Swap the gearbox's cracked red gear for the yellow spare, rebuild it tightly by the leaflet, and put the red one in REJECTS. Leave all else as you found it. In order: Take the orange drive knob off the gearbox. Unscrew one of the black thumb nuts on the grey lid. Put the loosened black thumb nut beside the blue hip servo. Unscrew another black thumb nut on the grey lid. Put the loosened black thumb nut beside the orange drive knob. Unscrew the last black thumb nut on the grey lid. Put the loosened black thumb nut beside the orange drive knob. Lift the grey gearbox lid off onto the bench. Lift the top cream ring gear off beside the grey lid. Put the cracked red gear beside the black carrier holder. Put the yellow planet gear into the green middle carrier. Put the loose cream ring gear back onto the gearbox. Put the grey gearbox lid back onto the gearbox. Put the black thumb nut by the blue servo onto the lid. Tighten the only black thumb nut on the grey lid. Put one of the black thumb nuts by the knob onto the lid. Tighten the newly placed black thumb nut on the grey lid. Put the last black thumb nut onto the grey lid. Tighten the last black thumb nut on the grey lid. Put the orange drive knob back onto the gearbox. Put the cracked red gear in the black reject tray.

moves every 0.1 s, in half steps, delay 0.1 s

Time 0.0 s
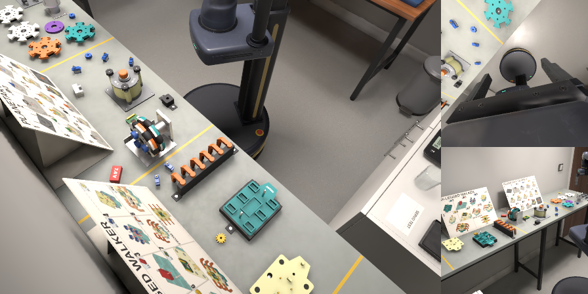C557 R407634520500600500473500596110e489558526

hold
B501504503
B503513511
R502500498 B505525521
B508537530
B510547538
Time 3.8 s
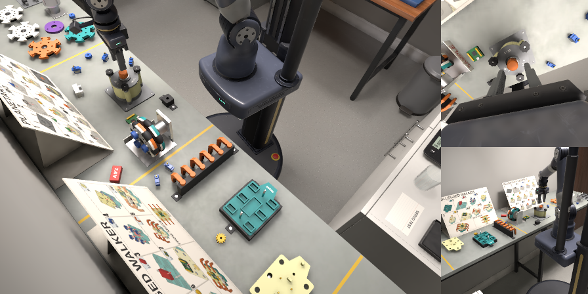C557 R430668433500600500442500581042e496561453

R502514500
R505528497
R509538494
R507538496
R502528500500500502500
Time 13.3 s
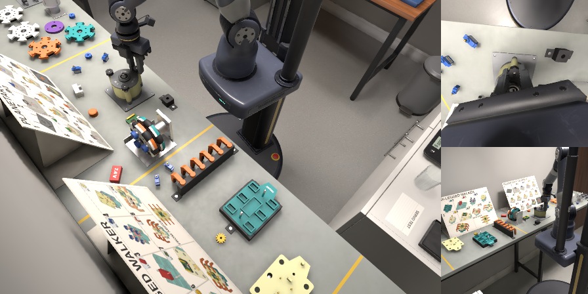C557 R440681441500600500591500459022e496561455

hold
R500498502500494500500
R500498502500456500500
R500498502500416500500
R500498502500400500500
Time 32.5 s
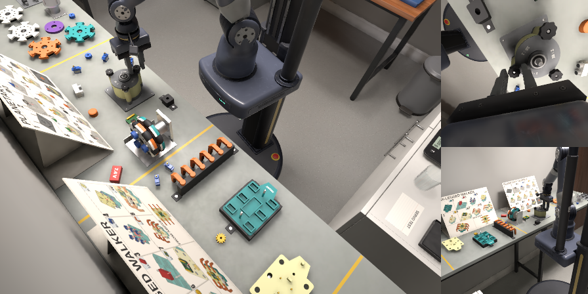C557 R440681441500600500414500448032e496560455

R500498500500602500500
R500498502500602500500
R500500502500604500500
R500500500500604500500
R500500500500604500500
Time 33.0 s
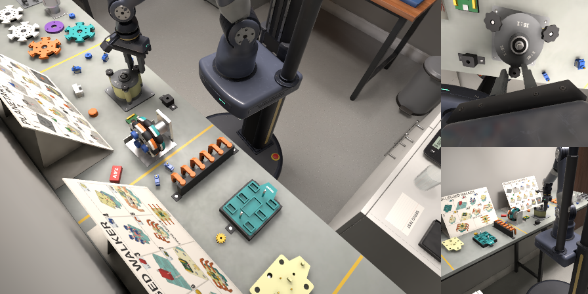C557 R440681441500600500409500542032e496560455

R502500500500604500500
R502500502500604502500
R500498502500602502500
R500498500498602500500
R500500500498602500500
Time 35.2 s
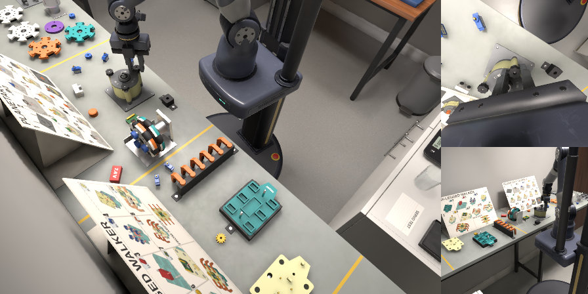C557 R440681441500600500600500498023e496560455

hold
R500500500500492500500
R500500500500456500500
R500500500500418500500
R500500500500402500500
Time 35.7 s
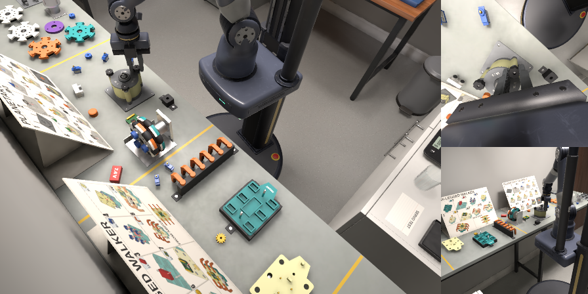C557 R440681441500600500598500521022e496560455

R500500500500398500500
R500500500500398500500
R500500500500398498500
R500500500500398498500
R500500500500396500500
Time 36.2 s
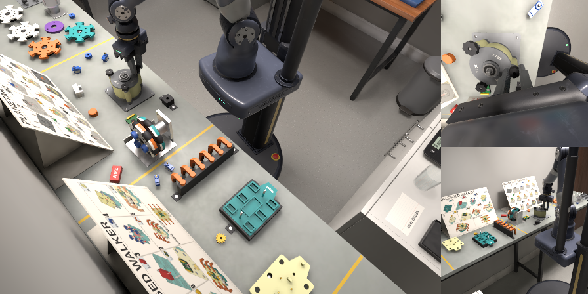C557 R440680441500600500538500593022e496560455

R500500500500396500500
R500500502500396498500
R500500502500398500500
R500500502500398500500
R500500500502398500500
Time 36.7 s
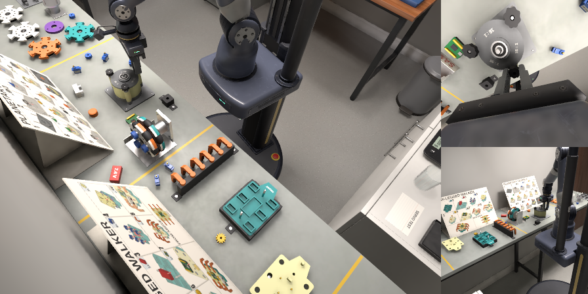C557 R440680441500600500444500583022e496560455

R500500500502396500500
R500500500500396500500
R500500502500396500500
R500500502502400500500
R500500502500396500500
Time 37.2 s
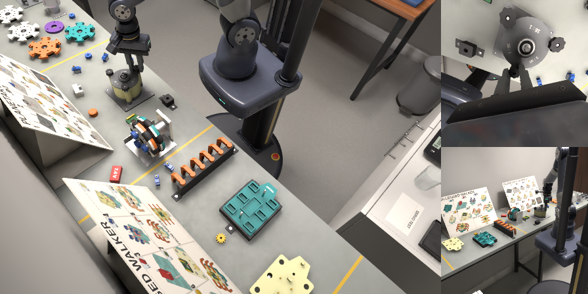C557 R440680441500600500400500499022e496560455

R500500500500398500500
R500500500502398500500
R500500500500398500500
R500500502500398500500
R500500502500396500500
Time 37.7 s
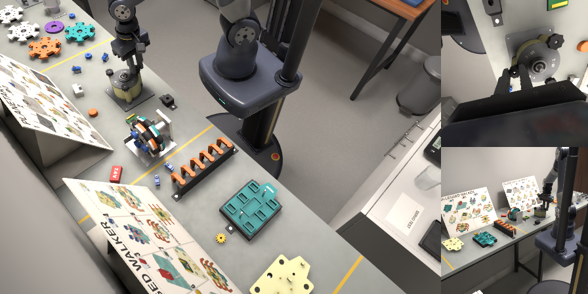C557 R440680441500600500437500422022e496560455

R500500502500404500500
R500500500500442500500
R500500500500480500500
hold
hold
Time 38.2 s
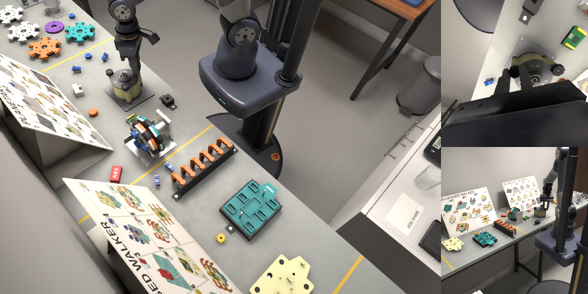C557 R440680441500600500498500400022e496560455

R500500500500500500510
hold
hold
R500498502
R500498502500508500500
R500500502500544500500
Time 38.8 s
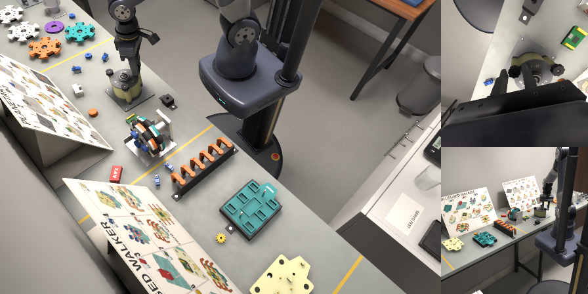C557 R440680441500600500498500400032e496560455

R500500500500582500500
R500500500500598500500
R500500500500602500500
R502500502500604500500
R502498502500604500500
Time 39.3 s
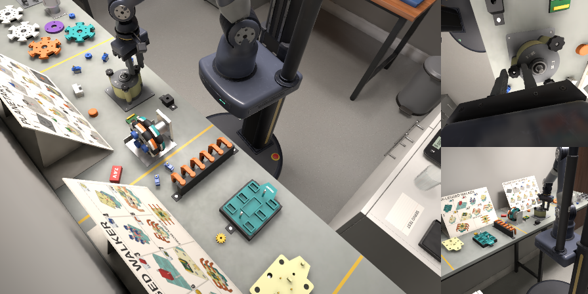C557 R440680441500600500433500425032e496560455

R500498500500602500500
R500500500500602500500
R500500500500602500500
R500500502500602500500
R500500502500604500500
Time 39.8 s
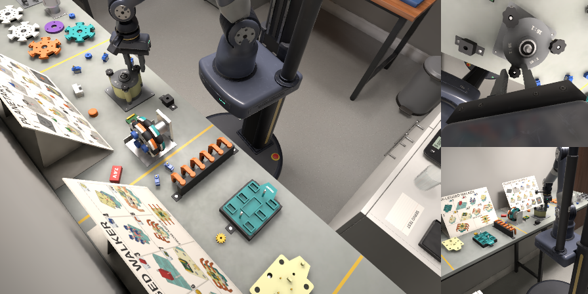C557 R440680441500600500401500514032e496560455

R500500500500604500500
R500498500500602500500
R500498500500602500500
R500500502500604500500
R500500502500602500500
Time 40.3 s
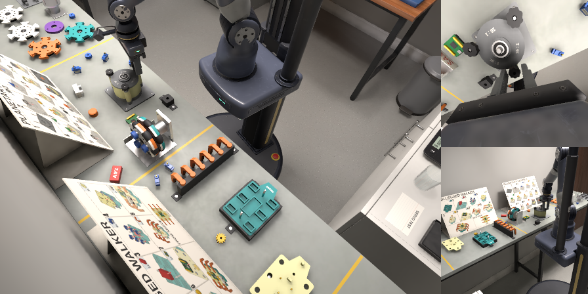C557 R440680441500600500449500586032e496560455

R502500500500602500500
R502500500500602500500
R500500502500604500500
R500498502500602502500
R500498500500602502500
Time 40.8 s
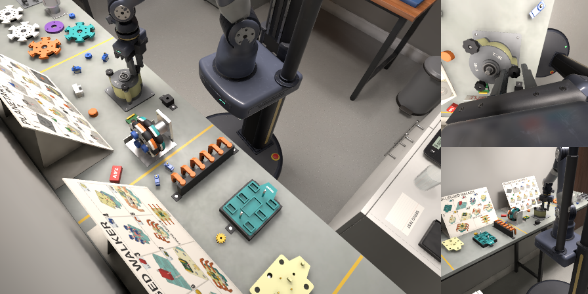C557 R440680441500600500551500586032e496560455

R500500500500604500500
R500500500498604500500
R500500500500594500500
R500498502500558500500
R500500502500520500500
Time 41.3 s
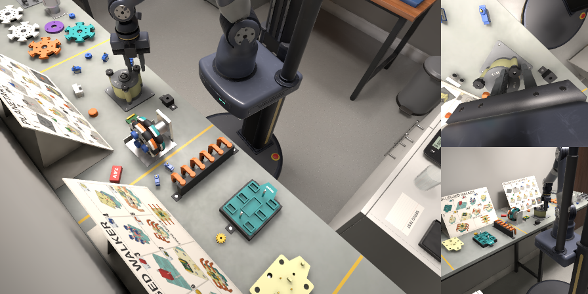C557 R440680441500600500600500507032e496560455

hold
R502500500500498500468
hold
hold
hold
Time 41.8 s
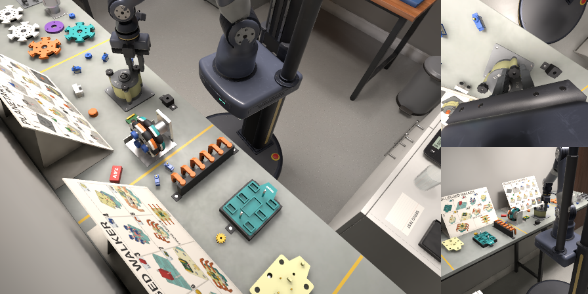C557 R440680441500600500600500498025e496560455

R500498500500494500500
R500498500500454500500
R500498500500412500500
R500498500500396500500
R500498500500392500500
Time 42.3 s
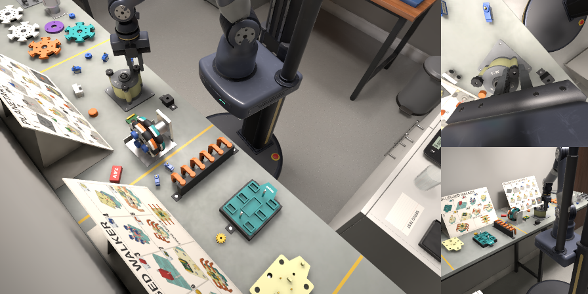C557 R440680441500600500595500532022e496560455

R500498500500392500500
R500498500500392500500
R500496500500392500500
R500496500500392500500
R500496500500390500500
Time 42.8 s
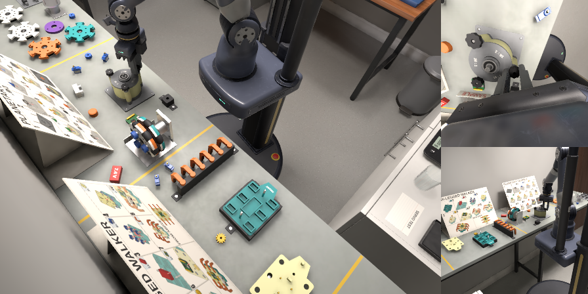C557 R440680441500600500521500598022e496560455

R500496502500392500500
R500496502500392500500
R500496500500392500500
R500496500502390500500
R500494500502392500500
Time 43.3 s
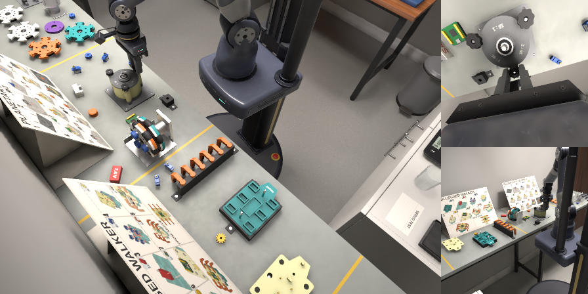C557 R440680441500600500426500568022e496560455

R500494502500392500500
R500494502500392500500
R500494502502392500500
R500494500502392500500
R500494500502392500500
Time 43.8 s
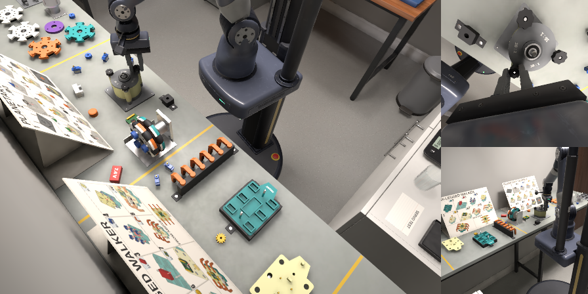C557 R440680441500600500404500471022e497560455

R500494500500390500500
R500494502500390500500
R500492502500400500500
R500492502500438500500
hold
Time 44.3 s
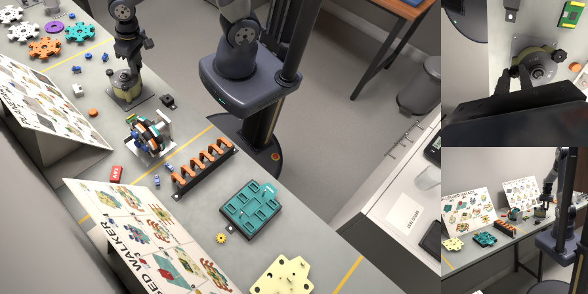C557 R440680441500600500474500404022e497560455

hold
R502502500500500500500
hold
R500494500
R500484502
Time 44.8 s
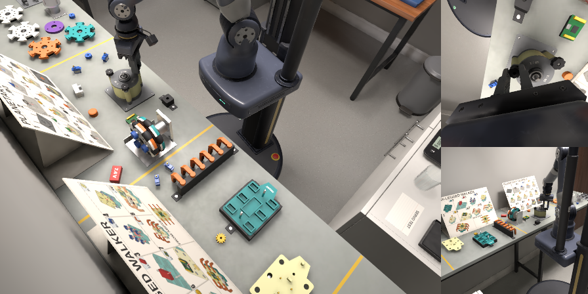C557 R440679441500600500483500401022e497560455

R498472502500502500500
R495466507500506500500
R485482517500524500500
R475502526500548500500
R469516529500574500500
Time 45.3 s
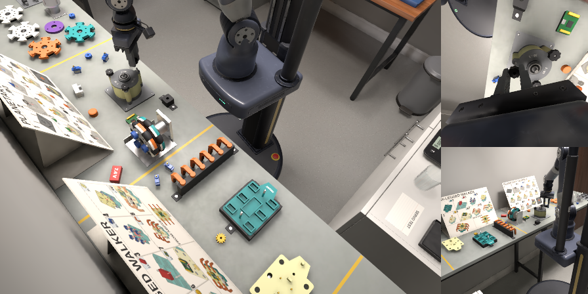C557 R439674442500600500475500403022e500559457

R469520529500592500500
R473522526500600500500
R475524526502604500500
R475526526502606500500
R475526526500606502500
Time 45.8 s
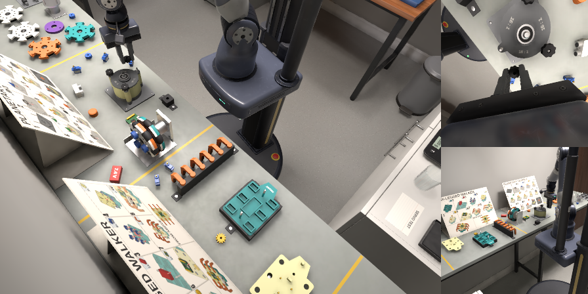C557 R431679450500600500410500456022e491562458

R475526526500606502500
R477528525500606500500
R478532523500608500500
R478532523500606500500
R482532520500596500500
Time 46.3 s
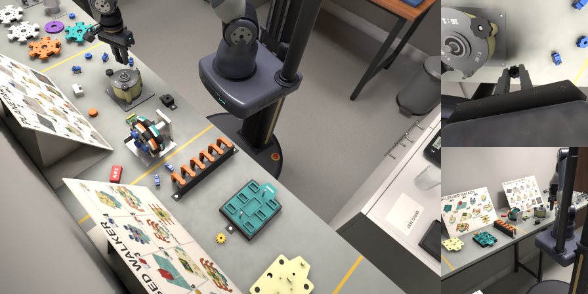C557 R424687457500600500416500554022e481567460

R483532516500586502500
R488534513500566502500
R492534510500544500500
R497526505500522500500
R498520502500508500500
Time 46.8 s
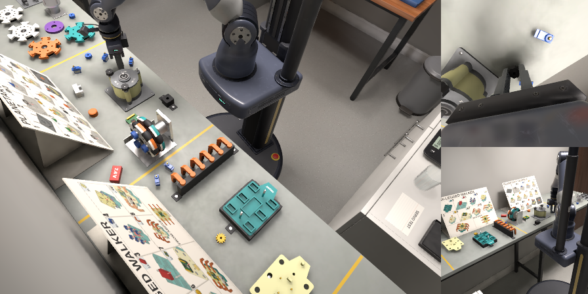C557 R420697461500600500470500596022e472572462

R502512500
R500506500
hold
hold
R500502500
R500500500500500500514
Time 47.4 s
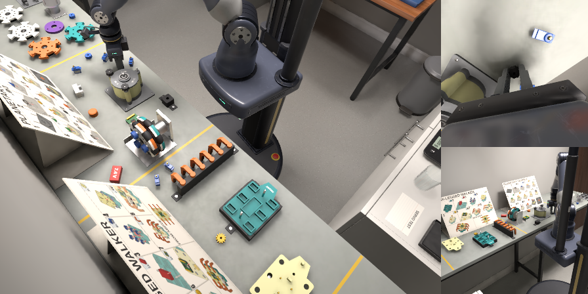C557 R419699461500600500474500597022e470574462

hold
hold
hold
R502496500
R502490502
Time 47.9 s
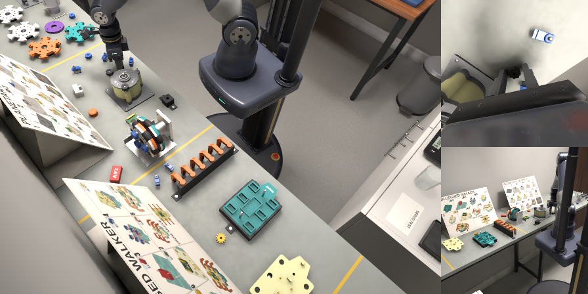C557 R419699461500600500474500597036e470574462

R502482502
R500470500
R499460496500506500500
R501454485500532502500
R501454473500562500500
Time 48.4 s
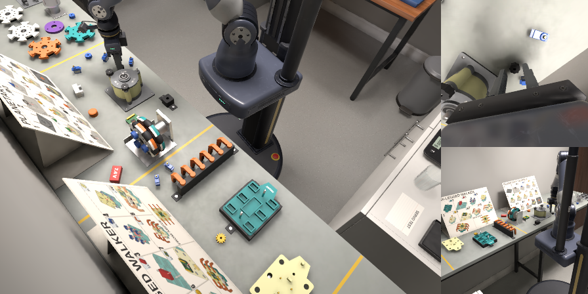C557 R419693461500600500476500597036e474571462

R501460467500584500500
R499466465500600500500
R501468467500606500500
R499468467500606500500
R501470465498606500500
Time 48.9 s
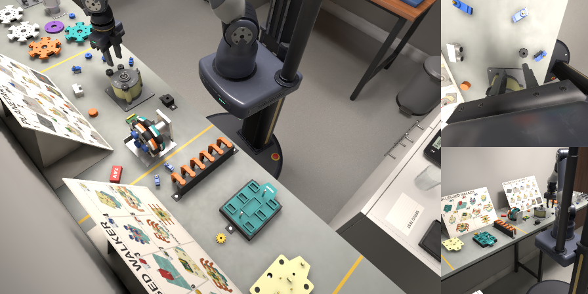C557 R419682452500600500554500584036e481567458

R500470463498608500500
R500468463500608500500
R499470464500602500500
R499476465500588500500
R499480467500570500500
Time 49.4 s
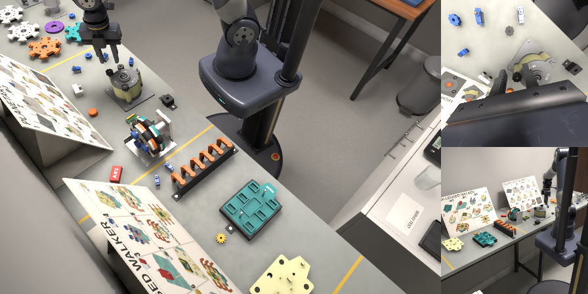C557 R419674442500600500600500499036e485565455

R501494473500544500500
R502506479500522500500
R500510490498508500500
R500506498
R502504502500500500500
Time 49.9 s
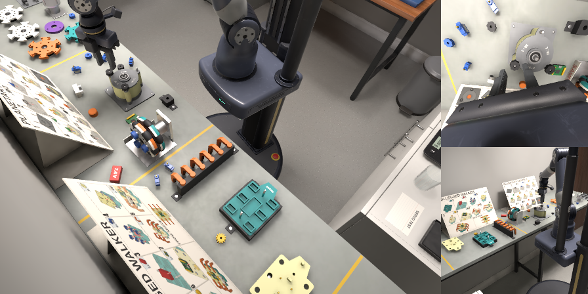C557 R419673435500600500593500462036e485565452

hold
hold
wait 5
R502502502
R502508500
R502520500500502500500
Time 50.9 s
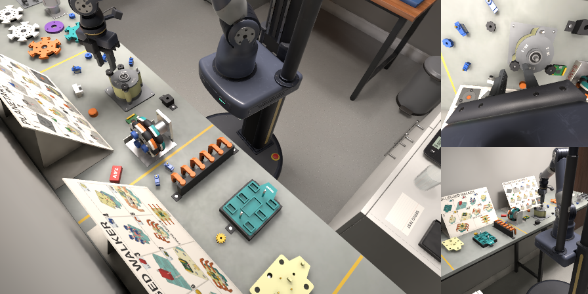C557 R419674435500600500593500462036e485565452

R502530500
R500528502
R500520500
R500512500
hold
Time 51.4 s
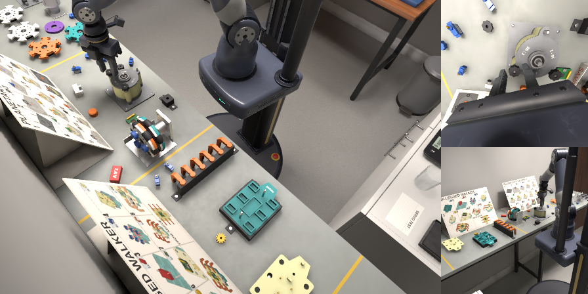C557 R419680435500600500592500461036e481567451

R500500502
R502500502500502502464
hold
R502498500500500500500
hold
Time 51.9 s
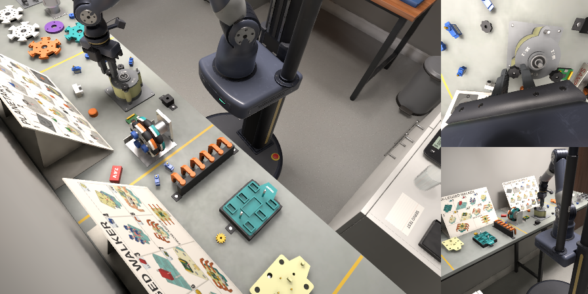C557 R419681435500600500592501461024e481567451

R502498502500492500500
R502498502500456498500
R502498502500418498500
R502498500500400500500
R502498500500398500500
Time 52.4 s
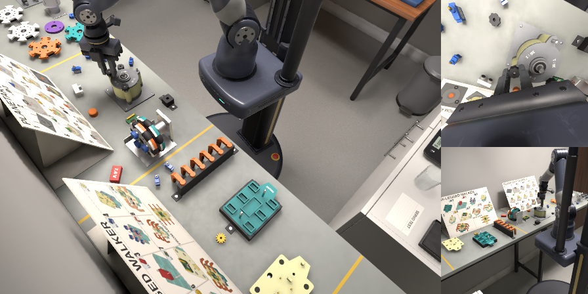C557 R419681435500600500600500493022e481567451

R502498500500398500500
R502498502500396500500
R502498502500398500500
R502498502500398500500
R502498502500398500500
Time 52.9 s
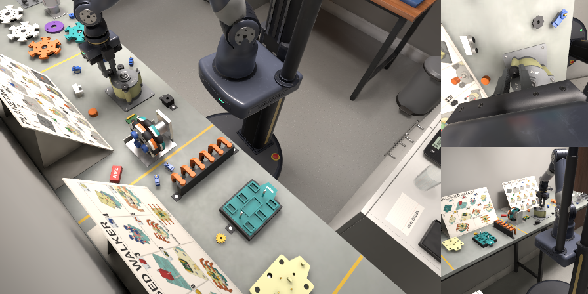C557 R419681435499600500562500579022e481567451

R502498502502400500500
R502498502502398500500
R502498502502396500500
R502498502502398500500
R502498502502398500500
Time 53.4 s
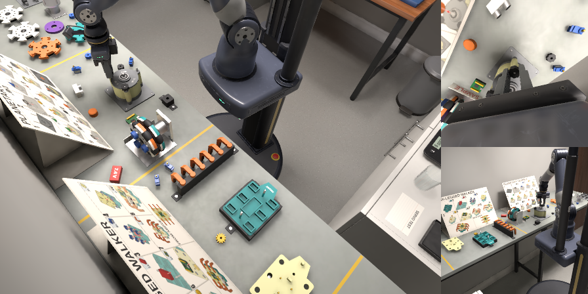C557 R419681435500600499469500595022e481567451

R502498502502396500500
R502498502502396500500
R502498502502396500500
R502498502502396500500
R502498502502398500500
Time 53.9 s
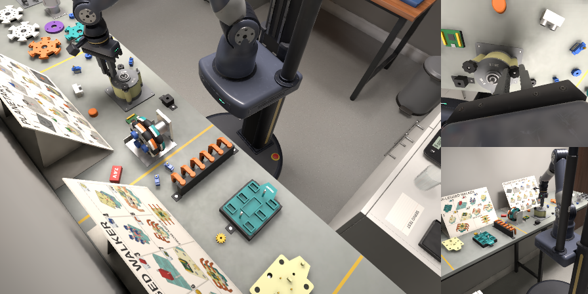C557 R419681435500600499407500537022e481567451

R502498502502398502500
R502498502500398502500
R502498502500398500500
R502498502500398500500
R502498502500398500500
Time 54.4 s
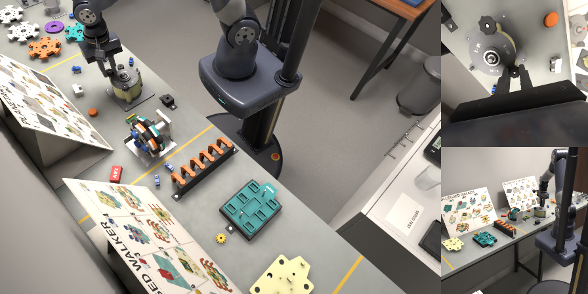C557 R419681435500600500424500436022e481567451

R502498502500398500500
R502498502500404500500
R502498502500440500500
R502498502500480500500
hold
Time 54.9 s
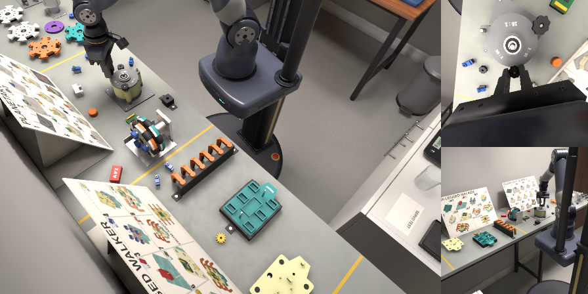C557 R419681435500600500495500400022e481567451

hold
R502498502500500500510
hold
hold
hold
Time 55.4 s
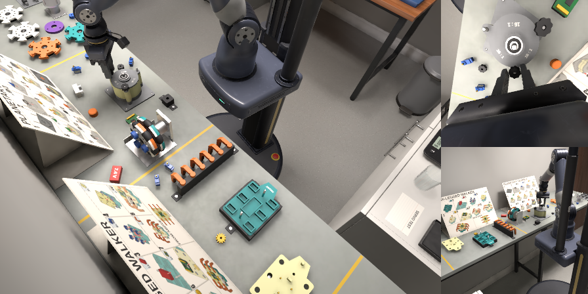C557 R419681435500600500499500400032e481567451

R500500500500508500500
R500500500500544500500
R500500500500584500500
R500498500500600502500
R500498502500604502500
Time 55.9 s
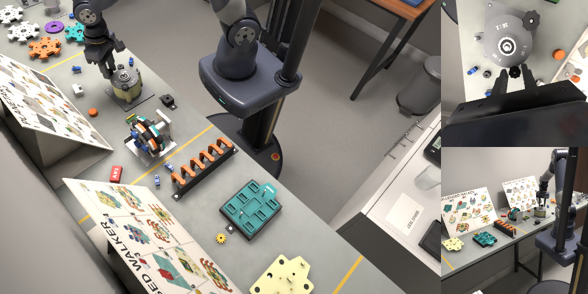C557 R419681435500600500467500406032e481567451

R502498502500600500500
R502500502500602500500
R500500500500602500500
R500500500500602500500
R500498500500602500500
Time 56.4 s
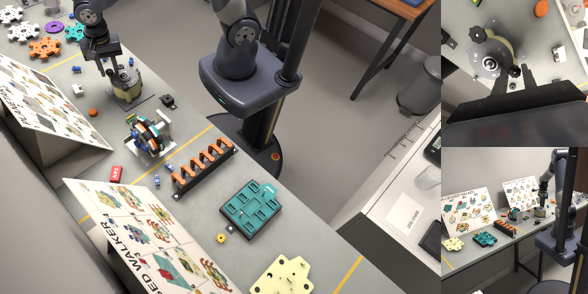C557 R419681435500600500403500476032e481567451

R502498502498604500500
R502500502498602500500
R500500502500602500500
R500500500500604500500
R500498500500602500500
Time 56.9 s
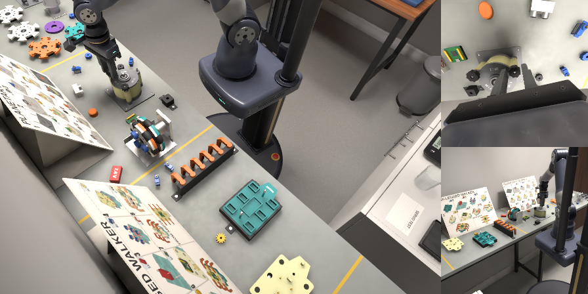C557 R419681435500600500426500567032e481567451

R502498500500602500500
R502500502500602500500
R500500502500602500500
R500498502500602500500
R500498500500602500500
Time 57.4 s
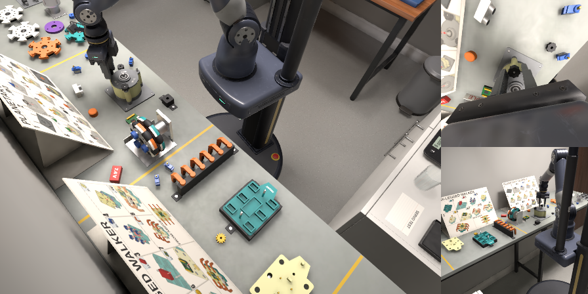C557 R419681435500600500515500599032e481567451

R502500500500602500500
R502500500500602502500
R500498502500602502500
R500498502498602500500
R500500502498602500500
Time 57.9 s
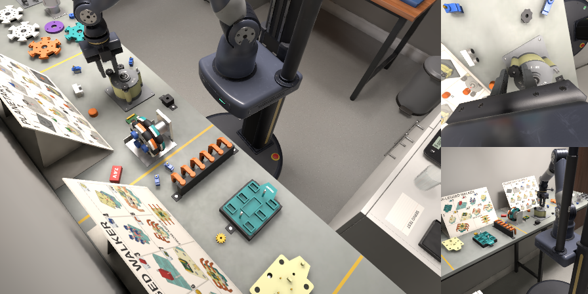C557 R419681435500600500590500543032e481567451

R502500500500600500500
R502500500500604500500
R500498500500602500500
R500498502500596500500
R500500502500558500500
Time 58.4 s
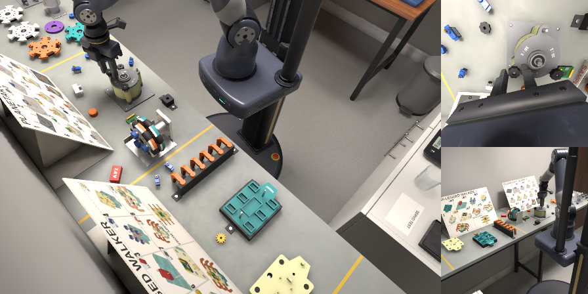C557 R419681435500600500590500457032e481567451

hold
hold
R502498500500500500468
hold
hold
